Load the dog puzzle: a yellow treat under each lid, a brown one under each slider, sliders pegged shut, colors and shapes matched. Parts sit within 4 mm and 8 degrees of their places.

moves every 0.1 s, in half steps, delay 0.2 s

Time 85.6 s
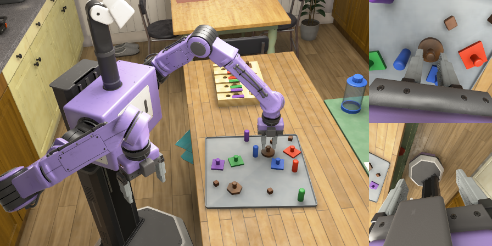C539 R458692418500600500423500436094e383671405 L563767531500600500600500491029e503655550

hold
L500500500500500500471
hold
hold
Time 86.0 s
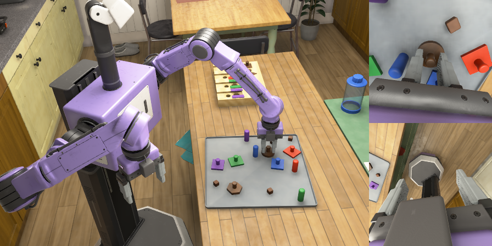C539 R458692417500600500423500436094e383671405 L563770531500600500600500491029e505657549

hold
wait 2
L501476503
L500452509
L499428530
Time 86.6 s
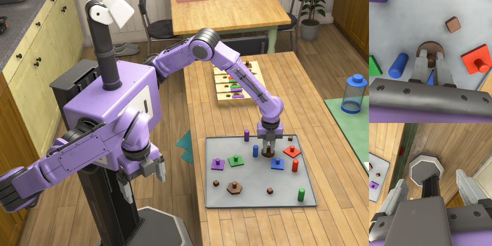C539 R458692417500600500423500436094e383671405 L563770531500600500600500491016e505657549

L498418559
L497426590e473446551
L499442613e480454559
L499464626
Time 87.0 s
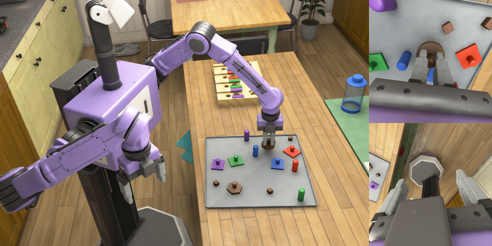C539 R458692417500600500423500436094e383671405 L563760535501600500600499491016e501650553

L499478632
L498490634
L499496637
L499500637
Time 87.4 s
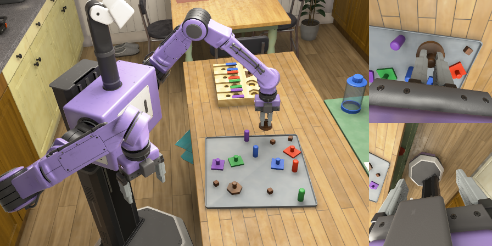C539 R458692417500600500423500436094e383671405 L562752555500600500600499491016e498643564

L499500637e504496566
L499500637
L499500637
L499500637
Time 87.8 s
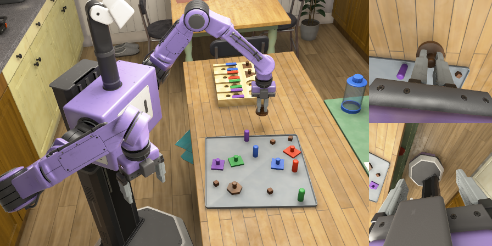C539 R458692417500600500423500436094e383671405 L562752578500600499600500491016e499641577

L499500637
L499500637
L497500636
L497500636
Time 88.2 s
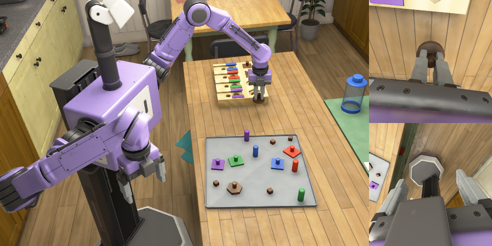C539 R458692417500600500423500436094e383671405 L562752601500600500600500491016e499642589

L498502634e503526563
L500504633e504530562
L499506628
L499510613
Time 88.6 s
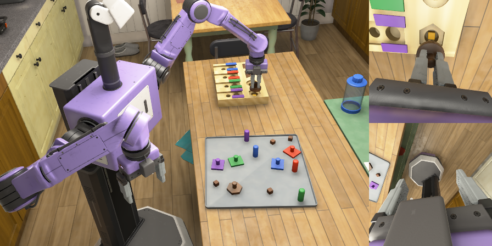C539 R458692417500600500423500436094e383671405 L562752624500600499600500491016e499645601

L499516590
L499522557
L500524529
L500518509
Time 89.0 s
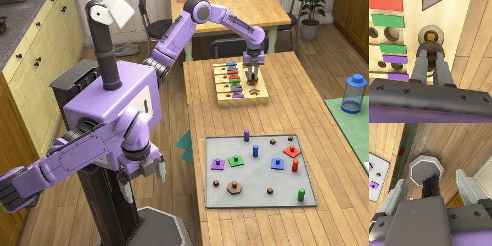C539 R458692418500600500423500436094e383671405 L562753643500600499600500491016e500651611

hold
hold
hold
L498510499
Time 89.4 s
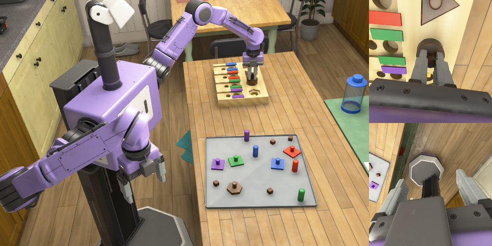C539 R458692417500600500423500436094e383671405 L562757647500600500600500491016e501654614

L498520499
L498524499
L500522500
L501520498
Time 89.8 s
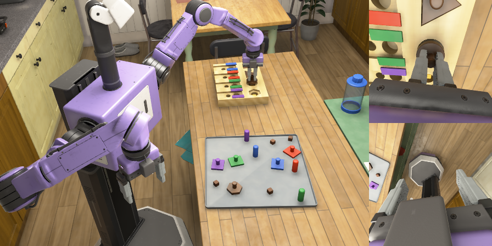C539 R458692417500600500423500436094e383671405 L561759647500600500600500491016e501654614

L501518498
hold
L500506500
hold
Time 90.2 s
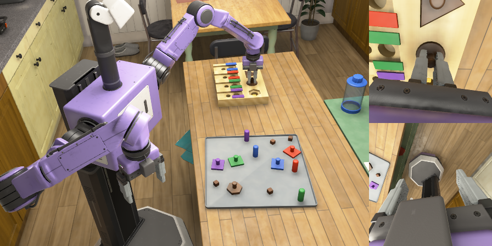C539 R458692418500600500423500436094e383671405 L562762647500600500600500491016e503656615

hold
L499502502500500500513
hold
hold
L500500500
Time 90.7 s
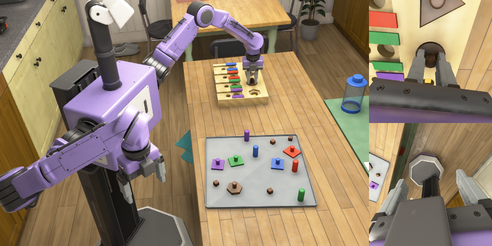C539 R458692417500600500423500436094e383671405 L562762647500600500600500491029e503657615

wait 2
L500474500
L498450495
L492438465
L485442430
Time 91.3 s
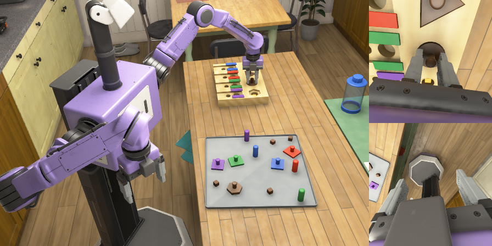C539 R458692418500600500423500436094e383671405 L562761647500600500600500491029e502656615

L477460396
L472476373e478444425
L468490363
L465496359499500502500
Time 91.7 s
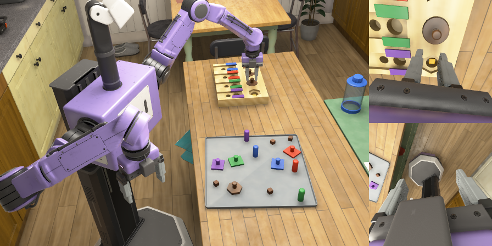C539 R458692418500600500423500436094e383671405 L559752635501600500600499491029e498648608

L466500357
L464500357
L467500356
L467500356
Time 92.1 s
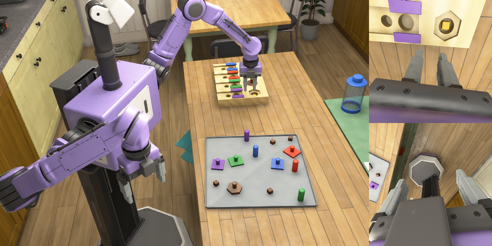C539 R458692417500600500423500436094e383671405 L554751611501600500600500491029e495640595

L467500356e479482419
L467500356
L467502356
L467502356
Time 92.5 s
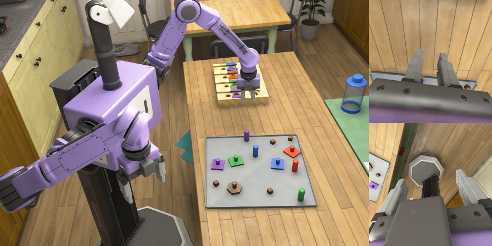C539 R458692417500600500423500436094e383671405 L548751587500600501600500491029e491636582

L466502357
L467500356
L467500356e471506426
L467500356e472510424
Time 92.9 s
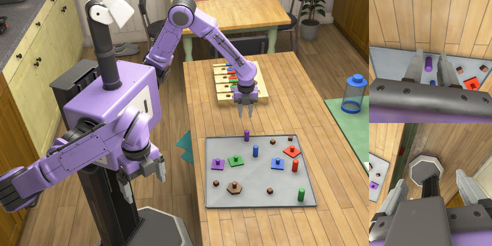C539 R458692417500600500423500436094e383671405 L543751563500600501600500491029e487634569

L468500354
L466500353e479514441
L466502353e492514461
L468500354e506516474
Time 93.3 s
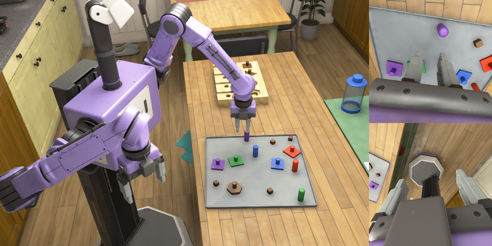C539 R458692417500600500423500436094e383671405 L537751540500600501600500491029e481635556

L468500354e518518480
L469500352e526524479
L468500354e532530475
L469500356e535536473
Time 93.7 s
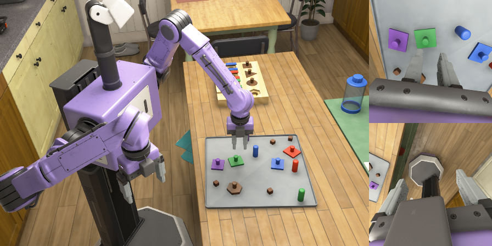C539 R458692417500600500423500436094e383671405 L532751515500600501600500491029e481638550

L471500366e540540472
L473500381e534540470
L481502406e528536474
L485504433e523530480
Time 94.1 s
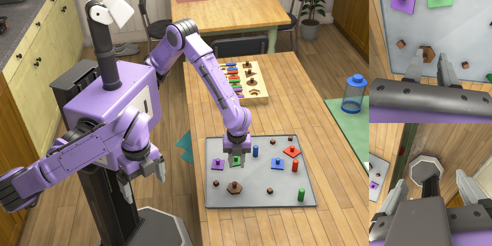C539 R458692417500600500423500436094e383671405 L526752492500600501600500491029e486644545

L492504461e516520490
Le510510498
hold
L500500500
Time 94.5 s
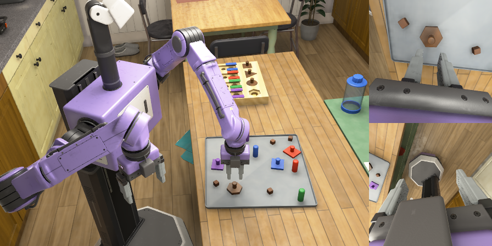C539 R458692417500600500423500436094e383671405 L524752481500600500600500491029e490649541

hold
hold
L501524516
L501550529
L501578529
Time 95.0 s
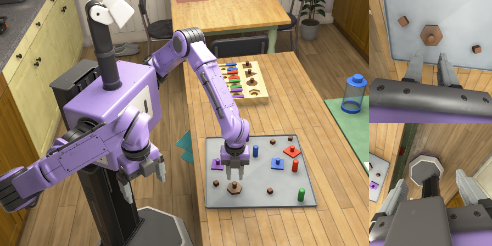C539 R458692417500600500423500436094e383671405 L524752481500600500600500491029e491649541

L499588520e526536483
L499574506e527538484
L499552502e524530492
L500526500
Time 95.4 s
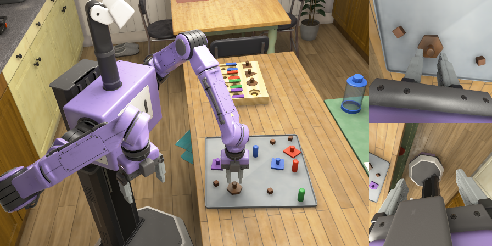C539 R458692418500600500423500436094e383671405 L524763485500600500600500491029e493653540

hold
hold
L500500500500500500471
hold
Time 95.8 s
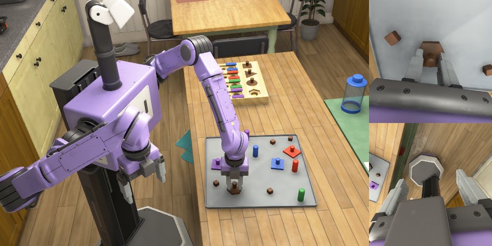C539 R458692417500600500423500436094e383671405 L524770485500600500600500491029e496656539

L500500500
hold
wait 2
L501476503500498500500
L502450510500496500500
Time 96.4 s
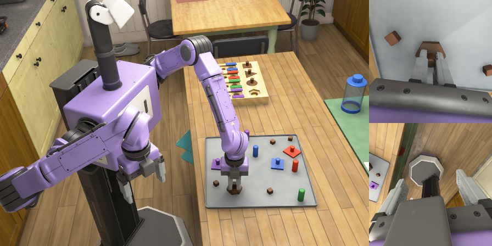C539 R458692417500600500423500436094e383671405 L524770485500600500600500491016e496657539

L509426533500492500500
L515416561500490500500
L525426592500488500500
L531442615502488501500
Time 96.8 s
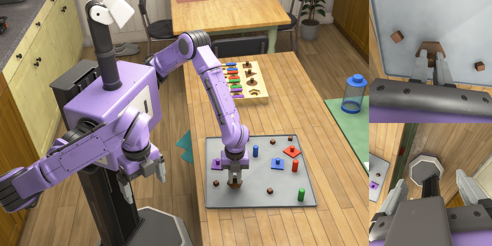C539 R458692417500600500423500436094e383671405 L525762488500600500600500494016e495652542

L535464630502488501500
L534480636502488501500
L535492639502486501500
L535496639502488501500
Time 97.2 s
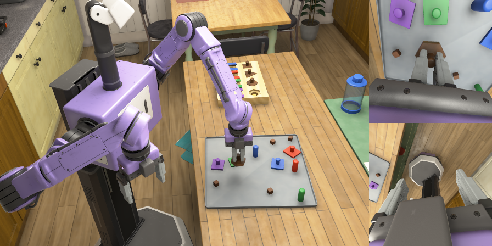C539 R458692417500600500423500436094e383671405 L530752506500600500600500501016e494642556

L537500640502488501500
L537500640500488500500
L536502642500488500500
L536500642500486500500
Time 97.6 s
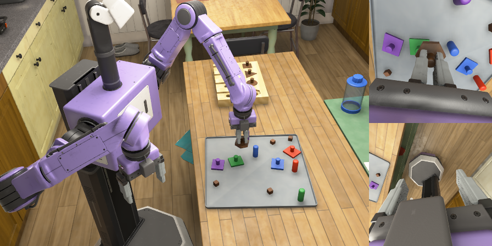C539 R458692417500600500423500436094e383671405 L536751529500600500600500508016e494638571

L537500640502486501500
L537500640502488501500
L537502640503488499500
L536502642503488499500
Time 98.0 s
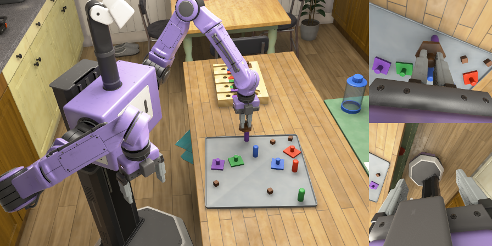C539 R458692418500600500423500436094e383671405 L542751553500600499599500516016e493637585

L536502642503488499500
L538500642502488501500
L538500642502488501500
L538500642502488501500
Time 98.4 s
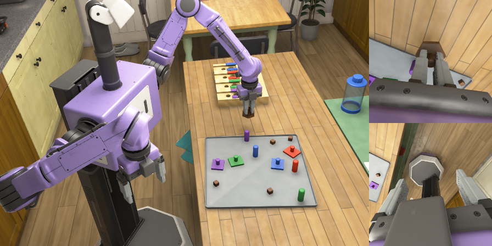C539 R458692417500600500423500436094e383671405 L548751576500600499597500522016e492639598

L536502642503486499500e503514530
L536502642503486499500e512512508
L536504637503486499500e522512491
L537504631503488499500e527520500
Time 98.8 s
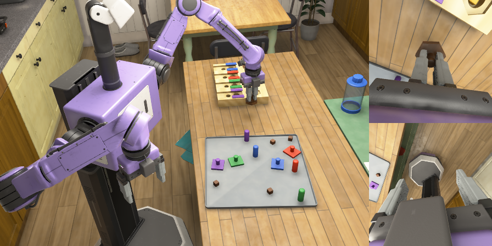C539 R458692418500600500423500436094e383671405 L555752599499600499595501530016e491642608

L533510616501490498500e527526513
L527514597501492498500e522530524
L516522563
L507524532
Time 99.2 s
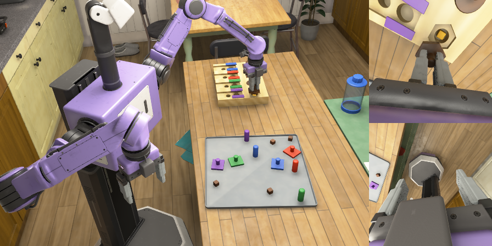C539 R458692417500600500423500436094e383671405 L561753620500600499593501536016e495645609

L502520510
hold
hold
hold
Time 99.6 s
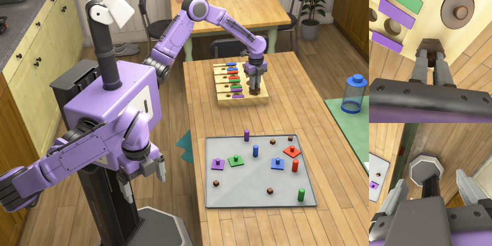C539 R458692418500600500423500436094e383671405 L562756626500600500593500537016e498649612

hold
L500510500
L501518498
L501522498
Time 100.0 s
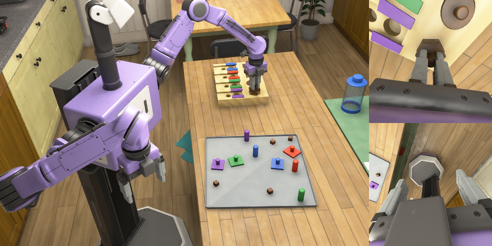C539 R458692418500600500423500436094e383671405 L562757626500600500593500537016e498649612

L500520500
L500518500
L500518500
L500512500
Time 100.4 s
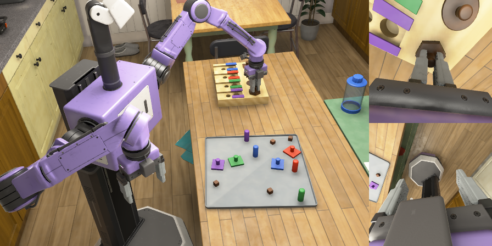C539 R458692418500600500423500436094e383671405 L562760626500600500593500537016e499651612

hold
hold
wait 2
L500502500500500500513
hold
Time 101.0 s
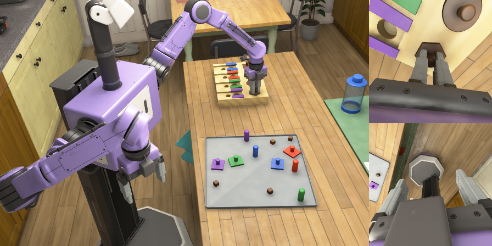C539 R458692417500600500423500436094e383671405 L562762626500600500593500537016e500652612

hold
hold
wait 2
L500476500
L500452496
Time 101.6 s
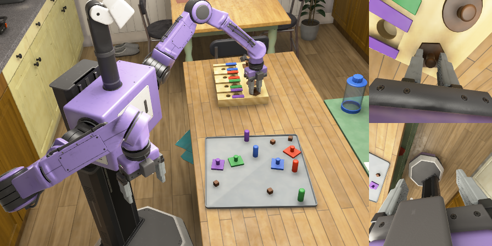C539 R458692417500600500423500436094e383671405 L562762626500600500593500537029e500652612

L502438468
L505442434
L510458396500496500500
L512478373499494502500
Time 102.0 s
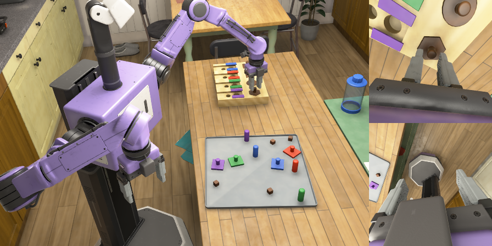C539 R458692418500600500423500436094e383671405 L562755623500600500593500537029e498649611

L514492360499490502500
L513498358499488502500
L511500357500486500500
L511500357500486500500
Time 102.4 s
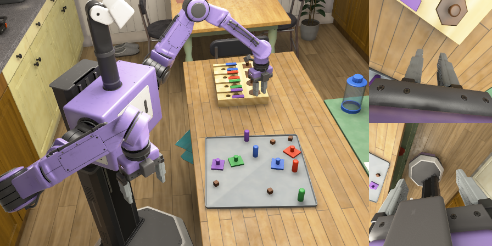C539 R458692417500600500423500436094e383671405 L564751602500600500591500541029e498644600

L511502357500486500500
L514502356498484499500
L514504356498484499500
L512506359498484499500
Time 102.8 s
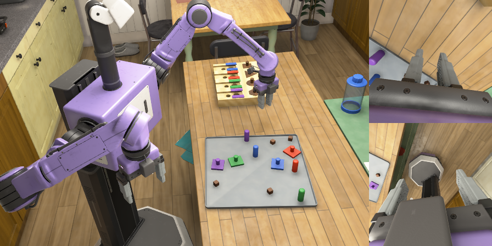C539 R458692417500600500423500436094e383671405 L566751578500600501587500549029e501643586

L512510368498486499500
L510516383498486499500
L508522413498488499500
L506524441499490502500
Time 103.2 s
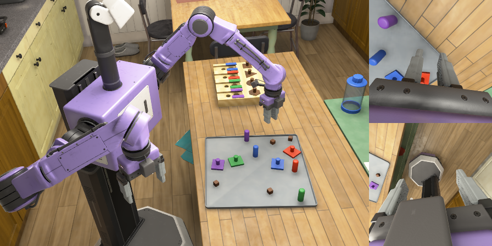C539 R458692417500600500423500436094e383671405 L569752555500600501583500556029e503646572

L503518470
L502508487
hold
hold
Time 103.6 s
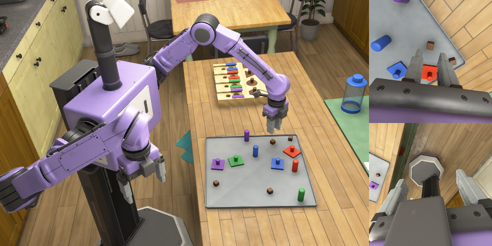C539 R458692417500600500423500436094e383671405 L569756545499600500579500561029e506650564

hold
L500500500
L500514500
L502538501499502497500
L502558501499504497500
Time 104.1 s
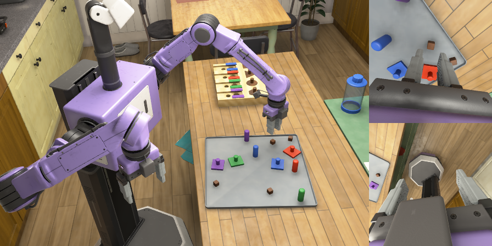C539 R458692417500600500423500436094e383671405 L570756545499600500579500561029e506650564

L502564501
L500558500500502500500
L500546500
L500532500
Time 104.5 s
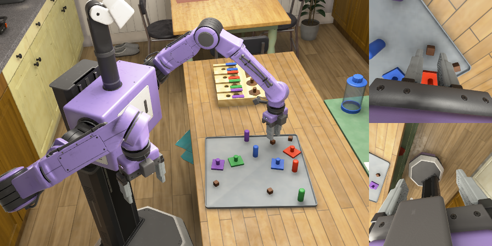C539 R458692417500600500423500436094e383671405 L570765545500600500580500559029e509654563

L500518500
L500510500
hold
hold
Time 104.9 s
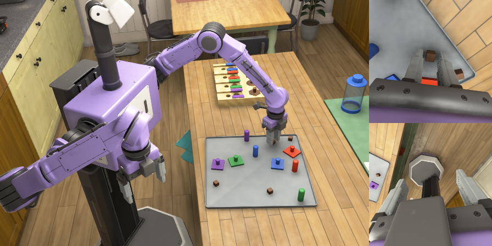C539 R458692417500600500423500436094e383671405 L570770545500600500580500559029e511657562

hold
L498500499500500500484
hold
hold
L500498500
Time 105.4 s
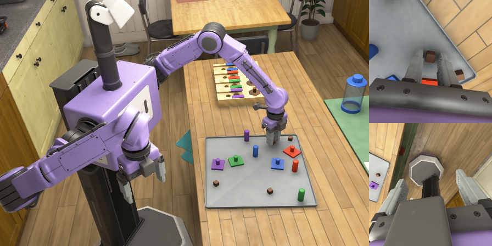C539 R458692417500600500423500436094e383671405 L570771545500600500580500559025e511658562

hold
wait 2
L499476502500502500500
L498448508500506500500
L494418526500510500500
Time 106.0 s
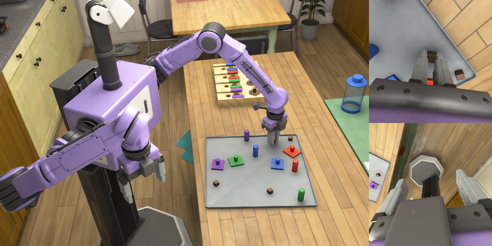C539 R458692417500600500423500436094e383671405 L570770545500600500580500559016e511657562

L489404550500514500500
L482410584500516500500
L478428611500516500500
L474452629500516500500
